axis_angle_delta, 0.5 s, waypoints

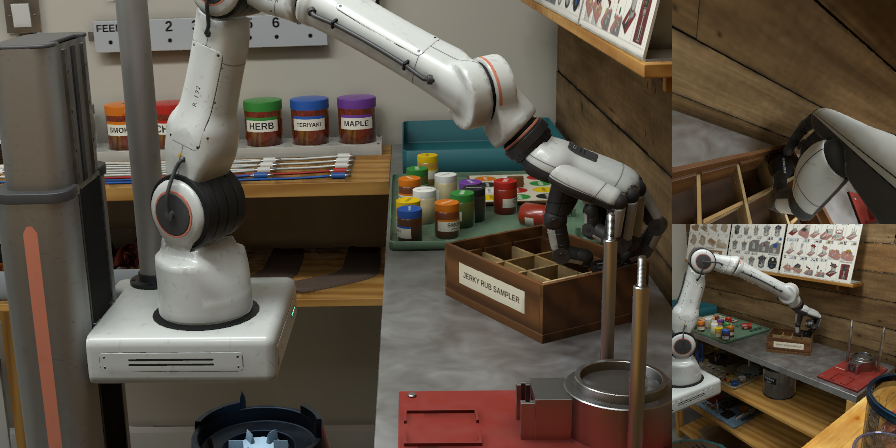R 653 -229 68, 13 5 -99, 96 -24 12, 20, tips 25 38 155, 24 94 157, 9 64 89, -14 61 79, -31 59 72. Base. Camera 410 -1591 509, -8 96 -26, 100 7 -4

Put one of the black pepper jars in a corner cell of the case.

position: 0.0 0.1 0.6; gripper: 2.3; thumb: -0.1 -0.2 0.0; index: 0.0 0.3 0.0; middle: 0.0 0.0 0.0; ring: 0.0 0.0 0.0; little: 0.1 0.0 0.0
base: 0.0 0.0 0.0
